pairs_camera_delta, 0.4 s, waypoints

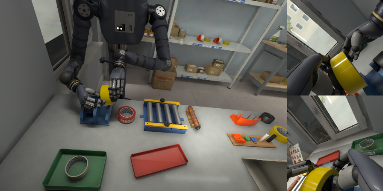R -203 24 673, 88 31 35, 10 62 -78, 10, tips 14 33 124, 21 58 125, 4 58 126, -13 53 122, -28 54 109. L -152 -11 713, -1 97 25, 5 -25 97, 68, tips 15 -6 125, 21 -90 125, 4 -87 125, -12 -82 122, -27 -82 111. Base. Camera 628, 14 -77 -62

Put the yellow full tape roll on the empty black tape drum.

R: position x=+0 y=+0 z=+0 rotation rx=+0.1 ry=-0.3 rz=+0.3 grip=-10 thumb thumb_x=+3 thumb_y=+21 thumb_z=-8 index index_x=-1 index_y=-11 index_z=-4 middle middle_x=+1 middle_y=-7 middle_z=-3 ring ring_x=+0 ring_y=-2 ring_z=+0 | L: position x=+0 y=-11 z=-3 rotation rx=+0.3 ry=+1.3 rz=-1.2 grip=+4 thumb thumb_x=+0 thumb_y=+2 thumb_z=+0 index index_x=+0 index_y=-3 index_z=+0 middle middle_x=+0 middle_y=-3 middle_z=+0 ring ring_x=+0 ring_y=-2 ring_z=+0 little little_x=+0 little_y=-3 little_z=+0 | base forward=+0 left=+0 turn_left=+0.0
